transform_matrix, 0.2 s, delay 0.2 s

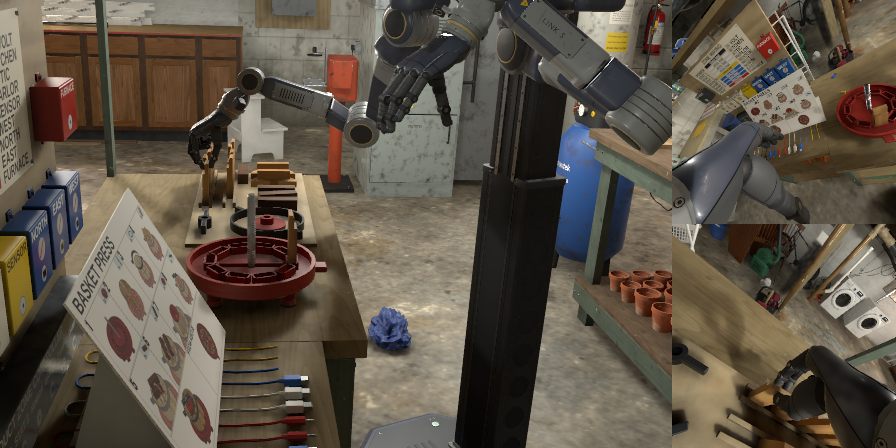R 482 -497 119, 0 0 -100, 94 -33 0, 5, tips 15 36 125, 24 56 126, 6 57 125, -10 40 63, -21 39 57. L 371 299 384, 0 0 -100, -100 0 0, 96, tips 15 12 123, 21 -106 124, 4 -106 125, -13 -107 122, -28 -104 102. Base. Camera 991 1280 621, -42 -84 -34, -90 43 4
right matrix: 0.334 0.943 0.000 0.482 0.943 -0.334 0.004 -0.497 0.003 -0.001 -1.000 0.119; gripper: 0.005; thumb: 0.015 0.036 0.125; index: 0.024 0.056 0.126; middle: 0.006 0.057 0.125; ring: -0.010 0.040 0.063; little: -0.021 0.039 0.057
left matrix: -0.004 -1.000 0.003 0.371 -1.000 0.004 -0.003 0.299 0.003 -0.003 -1.000 0.384; gripper: 0.096; thumb: 0.015 0.012 0.123; index: 0.021 -0.106 0.124; middle: 0.004 -0.106 0.125; ring: -0.013 -0.107 0.122; little: -0.028 -0.104 0.102
base: 0.000 0.000 0.000

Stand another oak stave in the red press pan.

right matrix: 0.367 0.930 -0.010 0.489 0.930 -0.367 0.013 -0.474 0.008 -0.014 -1.000 0.156; gripper: 0.000; thumb: 0.017 0.053 0.119; index: 0.022 0.046 0.122; middle: 0.005 0.049 0.122; ring: -0.010 0.040 0.059; little: -0.021 0.040 0.054
